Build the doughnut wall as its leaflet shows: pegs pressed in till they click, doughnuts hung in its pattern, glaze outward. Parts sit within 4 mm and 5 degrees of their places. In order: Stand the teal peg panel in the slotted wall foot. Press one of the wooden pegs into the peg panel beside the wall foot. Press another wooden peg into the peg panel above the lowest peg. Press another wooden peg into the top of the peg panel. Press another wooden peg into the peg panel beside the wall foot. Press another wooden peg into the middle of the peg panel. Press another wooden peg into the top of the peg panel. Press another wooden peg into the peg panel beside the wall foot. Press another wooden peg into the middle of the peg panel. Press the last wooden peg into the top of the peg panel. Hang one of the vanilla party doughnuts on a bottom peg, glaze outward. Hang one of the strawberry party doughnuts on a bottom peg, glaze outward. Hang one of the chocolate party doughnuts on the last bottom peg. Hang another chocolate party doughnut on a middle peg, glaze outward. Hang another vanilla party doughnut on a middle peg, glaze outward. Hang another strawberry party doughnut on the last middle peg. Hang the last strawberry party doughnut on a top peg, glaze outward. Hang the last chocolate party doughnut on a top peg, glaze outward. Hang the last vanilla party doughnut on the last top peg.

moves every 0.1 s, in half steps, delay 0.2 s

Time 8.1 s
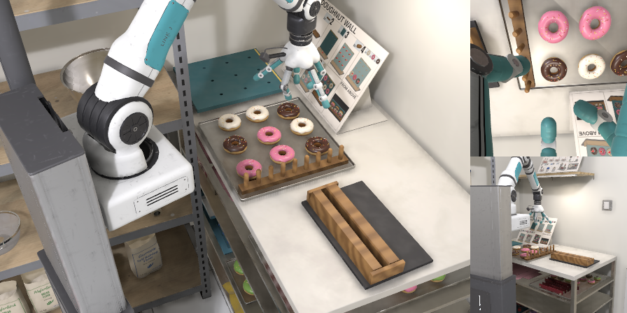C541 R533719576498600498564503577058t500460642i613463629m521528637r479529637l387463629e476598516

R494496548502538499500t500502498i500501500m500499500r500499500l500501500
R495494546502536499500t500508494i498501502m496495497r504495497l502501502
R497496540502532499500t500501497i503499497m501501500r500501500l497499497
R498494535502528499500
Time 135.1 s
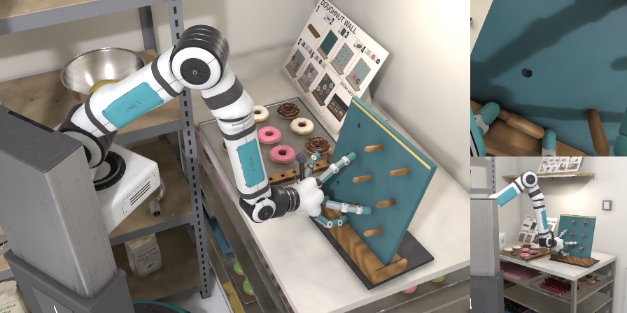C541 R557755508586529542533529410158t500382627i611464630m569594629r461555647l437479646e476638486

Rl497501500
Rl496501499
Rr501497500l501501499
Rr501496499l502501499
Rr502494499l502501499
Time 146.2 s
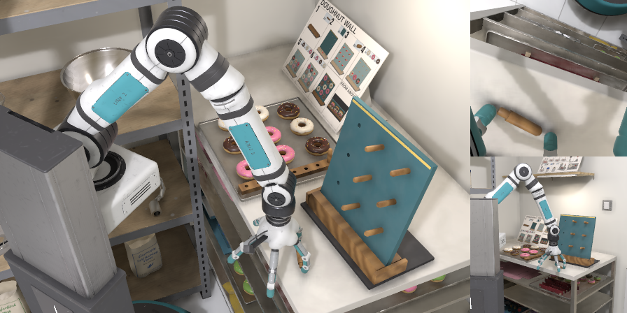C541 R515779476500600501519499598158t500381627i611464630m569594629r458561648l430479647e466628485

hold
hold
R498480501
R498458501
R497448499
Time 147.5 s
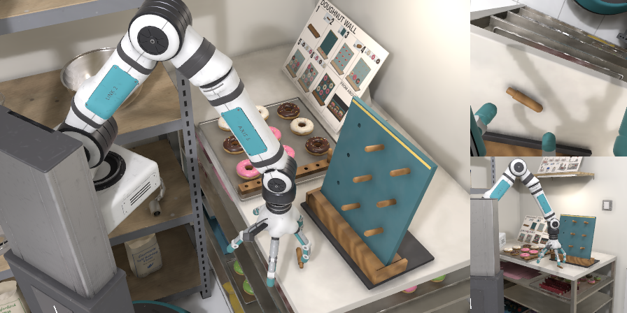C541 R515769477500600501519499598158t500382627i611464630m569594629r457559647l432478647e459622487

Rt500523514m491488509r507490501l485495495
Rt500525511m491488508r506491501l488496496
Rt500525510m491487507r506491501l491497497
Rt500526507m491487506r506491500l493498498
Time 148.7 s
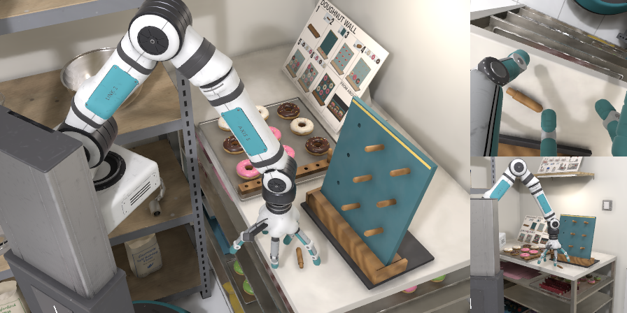C541 R515769477500600501519499598075t500456654i604466635m537551652r482524647l400468638e459622487

R520488508479490511500t500506497m488484496
R521488509473490512500m489486495
R521488509469488510500m493491497
R521486509467488506500
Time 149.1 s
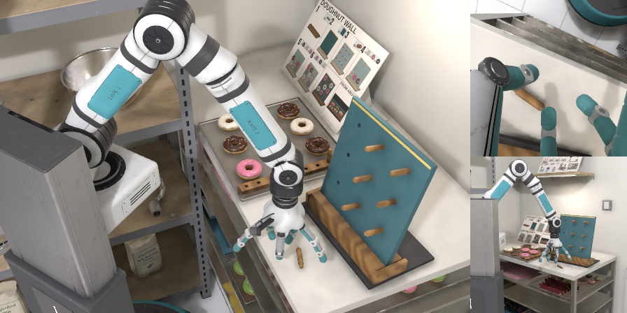C541 R518767477495600492514509599047t500471647i604466635m522531650r484522646l396466635e461623490

R520486508464488505500
R518488508463488504500
R518488508463490499500
R515488508464490496500
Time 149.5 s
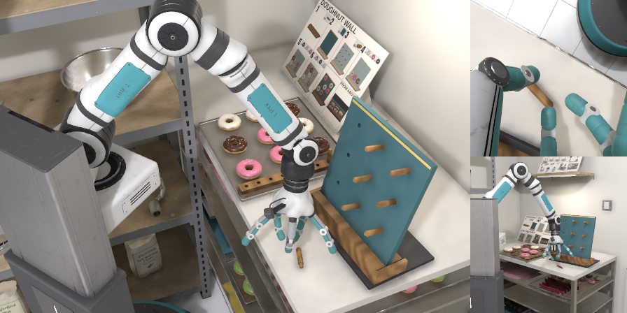C541 R522765478490594468505533594039t500472647i604466635m516522647r484522646l396466635e465626497

R514490506465488494500
R514492506467488493500
R512498505471490493500
R509506504477492492500
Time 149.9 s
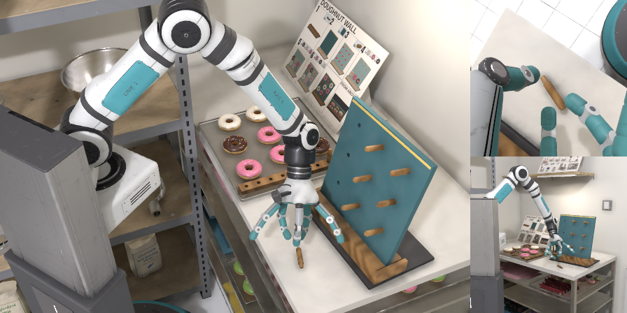C541 R527762479495582444498556583039t500472647i604466635m515522647r484522646l396466635e468629505

R504520503486494494500
R500532500492496498500
R499524498
hold
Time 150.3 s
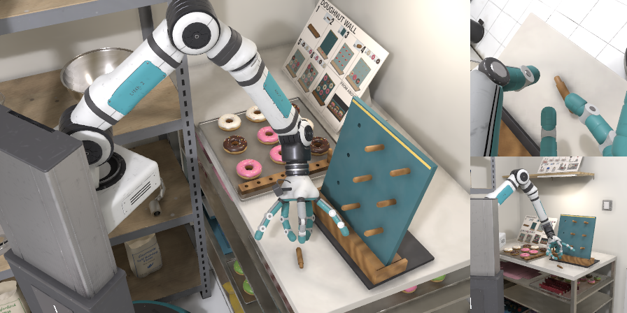C541 R529764480503572430497570572039t500472647i604466635m515522647r484522646l396466635e472634511

R497498499
hold
hold
hold
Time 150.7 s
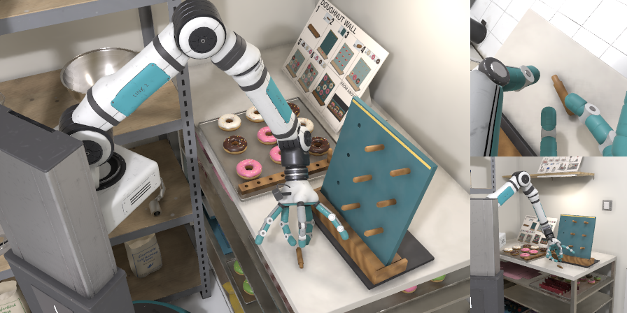C541 R529767480503571429496571571039t500472647i604466635m515522647r484522646l396466635e474637512

R499508498
R500520500
R500526500
R498524501
R497522499
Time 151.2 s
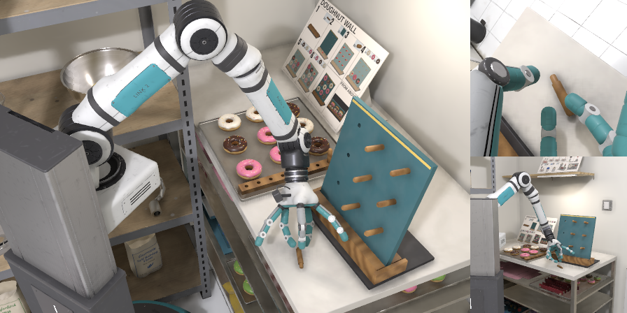C541 R529769480503571429496571571039t500472647i604466635m515522647r484522646l396466635e475638512

R497520499
R497516499
R497512499
R500506500
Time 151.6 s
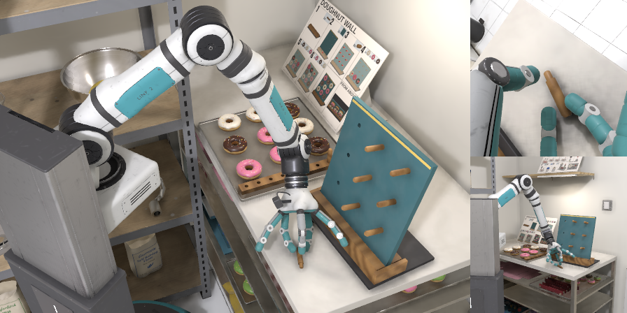C541 R530774480503571429496571571039t500472647i604466635m515522647r484522646l396466635e478642513

R499502498
R497500499
hold
hold
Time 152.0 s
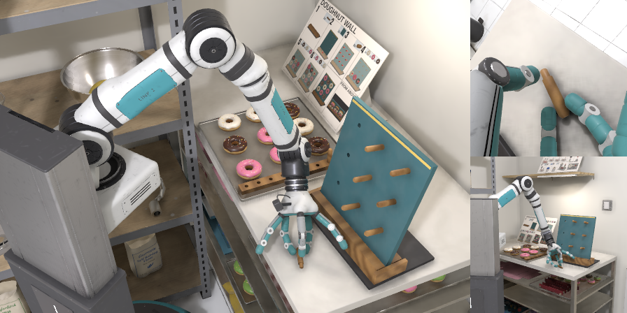C541 R530776480503571429496571571039t500472647i604466635m515522647r484522646l396466635e479643513

Rm501500500
Rm500498500r501499500
hold
Rm499499500r501499500
Rm499499500r501499500
Rm499499500r501499500
Rm499499500r501499500
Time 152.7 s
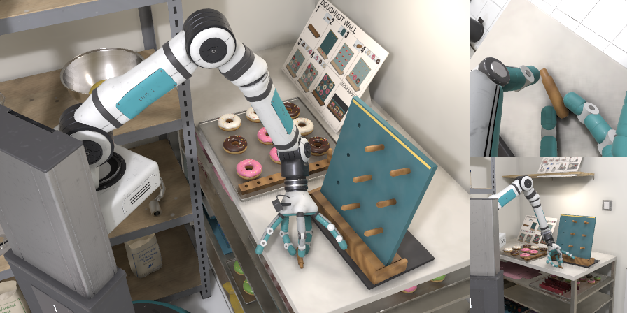C541 R530777480503571429496571571036t500472647i604466635m515520647r485521646l396466635e479643513

Rm499499500r501499500
Rm499499500r501499500
Rr501499500
Rm499499500r501499500
Rr501499500
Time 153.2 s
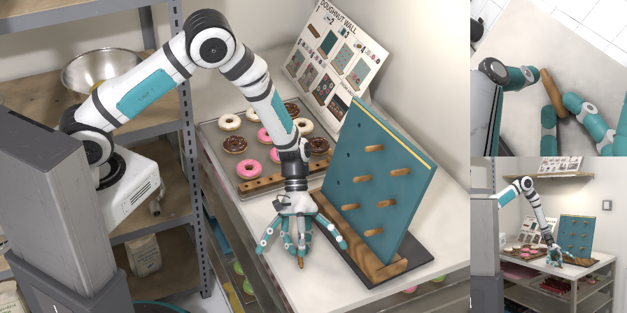C541 R530777480503571429496571571034t500472647i604466635m514519647r486519646l396466635e479643513

Rm498499500
Rm498500500r501499500
Rm497499500r501498500
Rm497499500
Rm497499500r502498500
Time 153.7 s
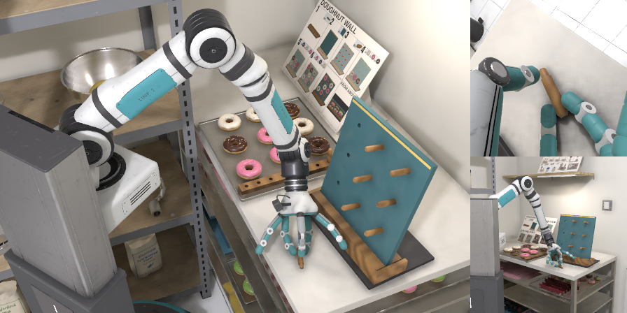C541 R530777480503571429496571571033t500472647i604466635m513518647r486519647l396466635e479643513

Rm496498499r503499500
Rm496497498r504499500
Rr506499499
hold
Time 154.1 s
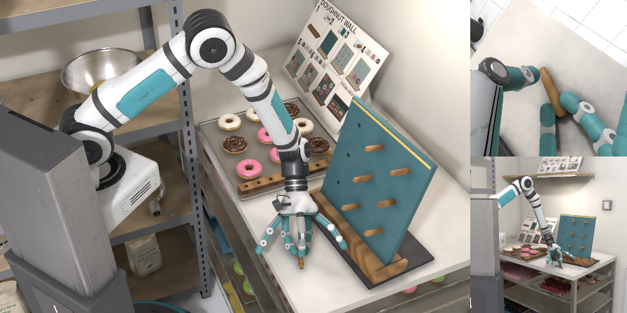C541 R530777480503571429496571571032t500472647i604466635m512517647r486517648l396466635e479643513

hold
Rm501502500r499500500
Rm500503500
Rm500503500r498500500
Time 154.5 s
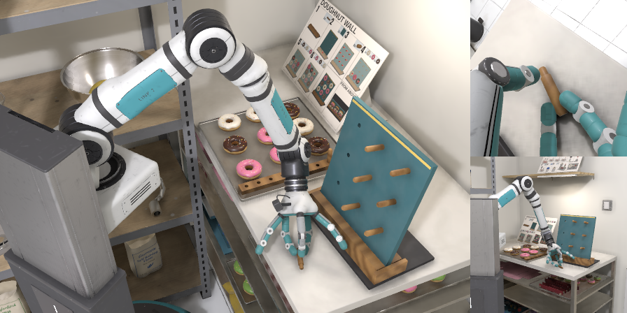C541 R530777480503571429496571571030t500472647i604466635m513516647r487517648l396466635e479643513

Rm500504500
hold
Rr501500500
Rm501501500
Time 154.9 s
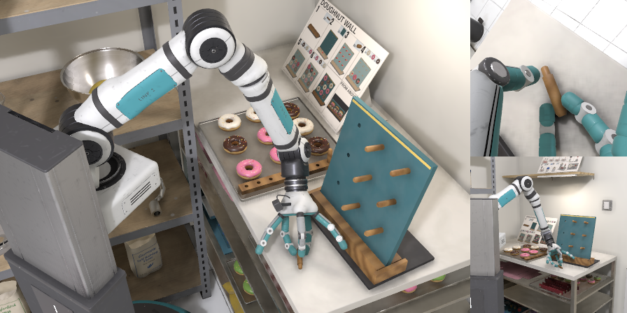C541 R530777480503571429496571571033t500472647i604466635m513519647r485517648l396466635e479643513

Rm501499500
Rr501500500
hold
hold
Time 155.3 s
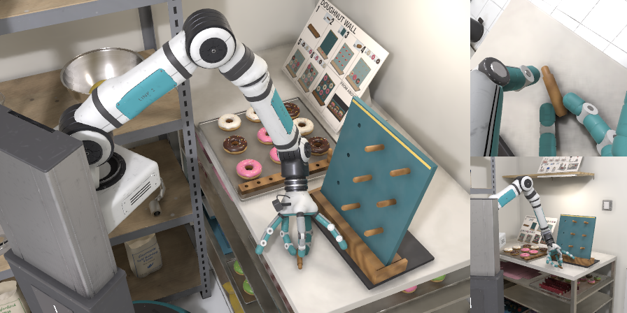C541 R530777480503571429496571571034t500472647i604466635m514520647r486517648l396466635e479643513

R497500499
R497502499
hold
hold
Rr501501500
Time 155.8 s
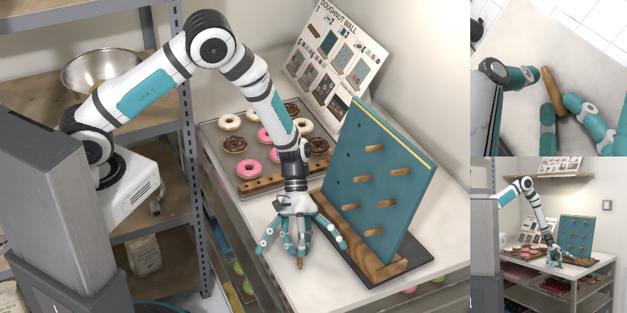C541 R530777480503571429496571571034t500472647i604466635m515519647r486517648l396466635e479643513

Rm499501500r502501500
Rm497500500r503500499
Rr503501499
Rm496500500
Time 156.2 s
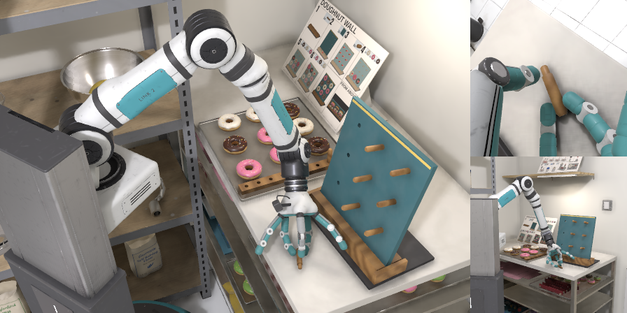C541 R530777480503571429496571571033t500472647i604466635m515519647r487517648l396466635e479644513

hold
Rr503500499
Rm497500500r504499499
Rr504498498
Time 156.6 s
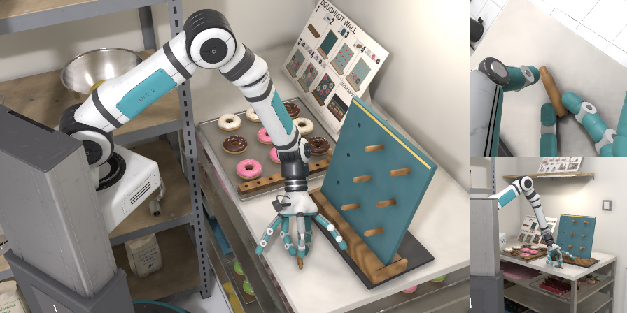C541 R530777480503571429496571571033t500472647i604466635m514518647r487518647l396466635e479644513

hold
Rr504498498
hold
hold
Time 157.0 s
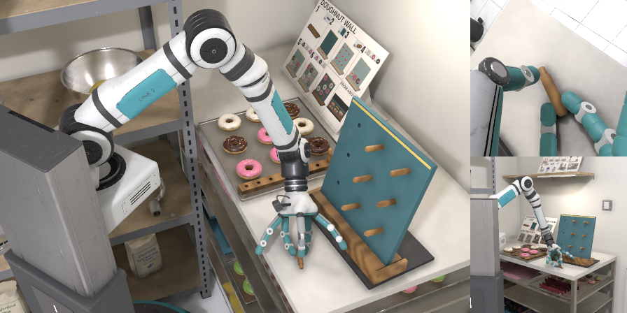C541 R530777480503571429496571571032t500472647i604466635m514518648r488516647l396466635e479644513

hold
hold
R498500496
hold
hold
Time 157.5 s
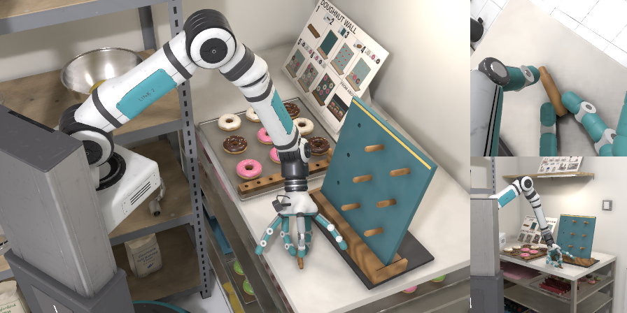C541 R530777480503571429496571571031t500472647i604466635m514518648r488516646l396466635e479644513

hold
R497496499
R497490499
R497482499
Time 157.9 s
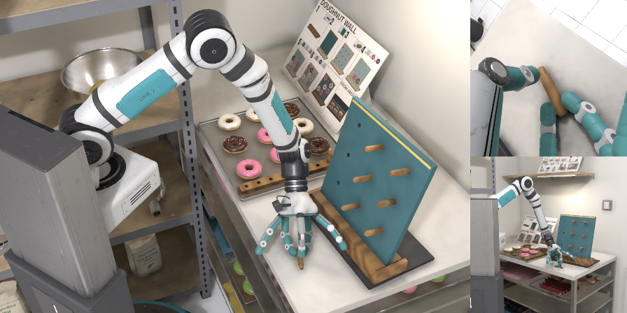C541 R530777480503571429496571571031t500472647i604466635m514518648r488516646l396466635e479644513

R499478498
R499484498
hold
hold
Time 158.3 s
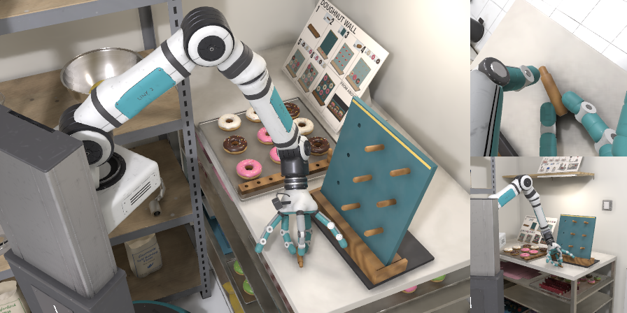C541 R530774480503571429496571571032t500472647i604466635m514519648r488516646l396466635e478642513

hold
R497482499
R497464499
R496444497504502503500
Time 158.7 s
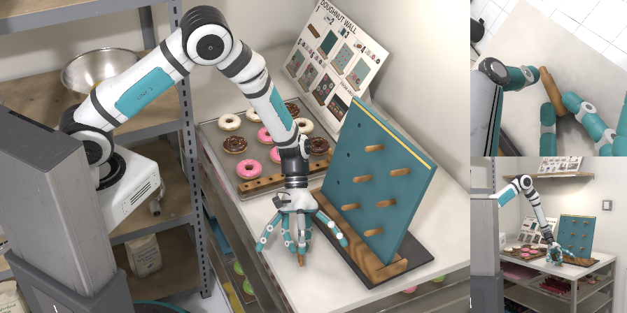C541 R530773480503571429496571571032t500472647i604466635m514519648r488516646l396466635e477641512

R498438496510506506500
R499456494517512511500
R499480494524516515500
R500494491528518514500
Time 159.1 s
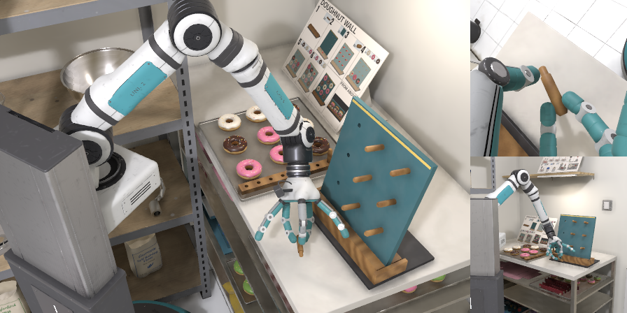C541 R529762479499574433496567574032t500472647i604466635m514519648r488516646l396466635e472634510

R500496491533516514500
R498498492533514512500
R497498490535514511500
R497500490536514508500
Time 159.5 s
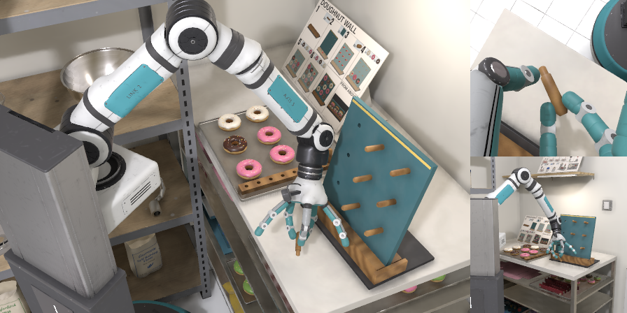C541 R529762478483586451500549587032t500472647i604466635m514519648r488516646l396466635e471632503

R497500490537512505500
R495498491536512504500
R495498491537512501500
R495500491538510498500
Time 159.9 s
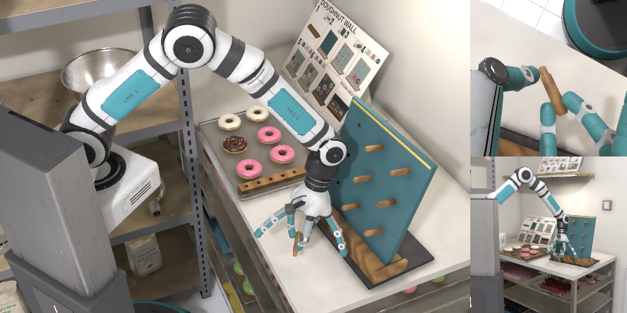C541 R528762477475594477506525597032t500472647i604466635m514519648r488516646l396466635e471632495

R495500491538510498500
R495500491537510496500
R495500491536510492500
R495500491536510490500
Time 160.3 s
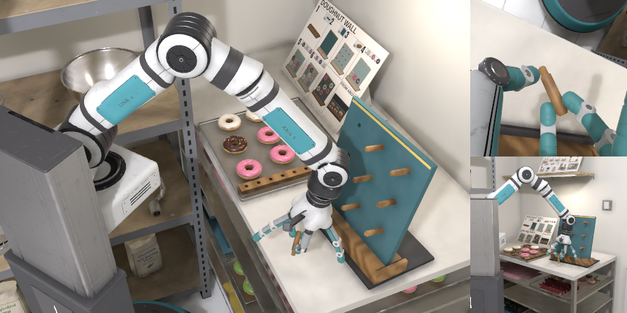C541 R528763476475597506514498599032t500472647i604466635m514519648r488516646l396466635e470632487

R494500492535512488500
R494502492535512486500
R494502492534512484500
R494502492532514483500
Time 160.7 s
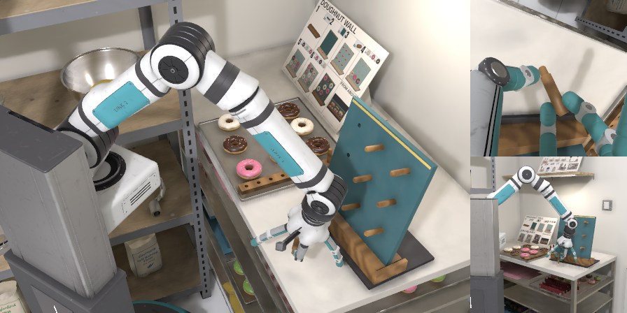C541 R528763475485593532521471593032t500472647i604466635m514519648r488516646l396466635e469632478

R494502492531516481500
R494502492527516479500
R493502495524516478500
R493502495521516480500
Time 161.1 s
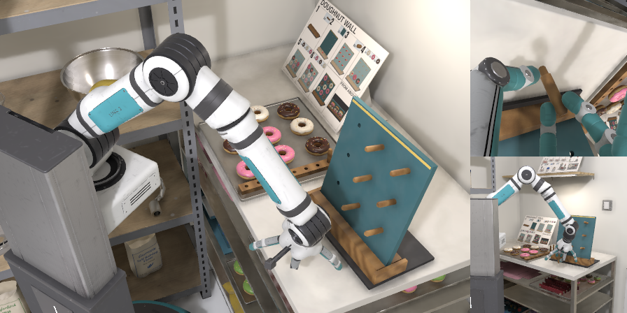C541 R527763474501584554524447581032t500472647i604466635m514519648r488516646l396466635e467633470

R495504496516514483500
R496512497511510487500
R497522499509508491500
R496528500
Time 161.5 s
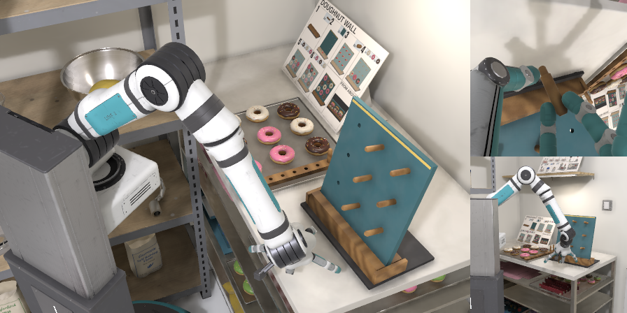C541 R527764473519575564524433571032t500472647i604466635m514519648r488516646l396466635e464634464

R496524502
R499514503499500498500
hold
hold
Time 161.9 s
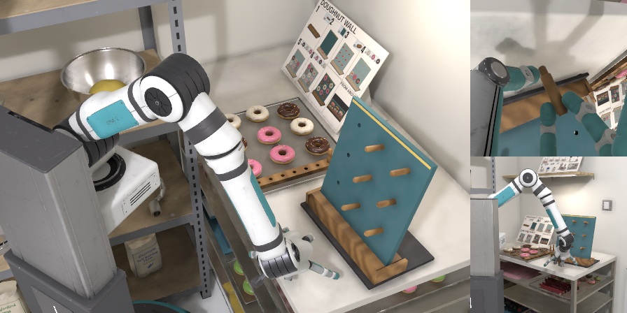C541 R527770473523572566524431568032t500472647i604466635m514519648r488516646l396466635e466638460

hold
hold
hold
R499498503
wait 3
R505500504
R510502506
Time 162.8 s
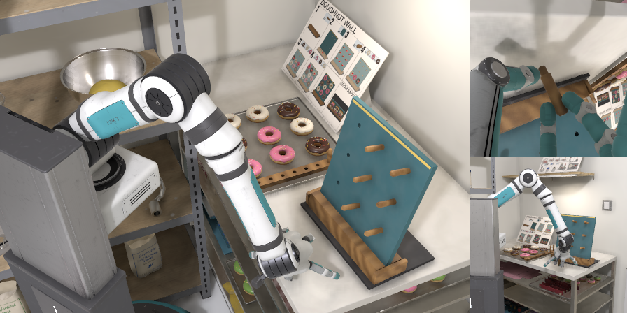C541 R527770473523572565524431568032t500472647i604466635m514519648r488516646l396466635e466638460

R514502509501500502500
R513502507
R513502507
R512502505
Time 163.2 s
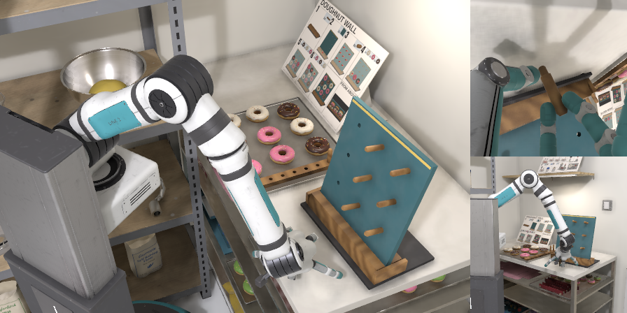C541 R529770475523572566524431568032t500472647i604466635m514519648r488516646l396466635e468639461

R507504505498500501500
R502506504
R498506501
hold
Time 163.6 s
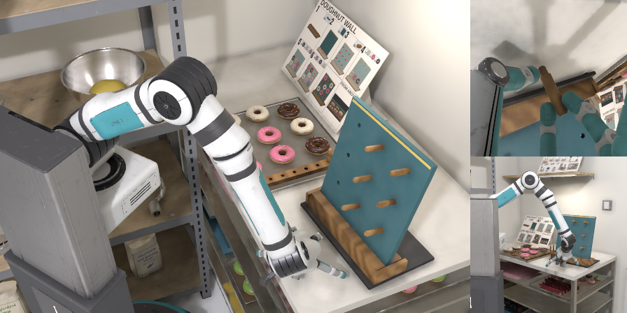C541 R531771475522572565524431568032t500472647i604466635m514519648r488516646l396466635e469640462

R498500501
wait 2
Rm498500500r502500500
Rm500499500r500499500
Rt500499500m500501500r500501500
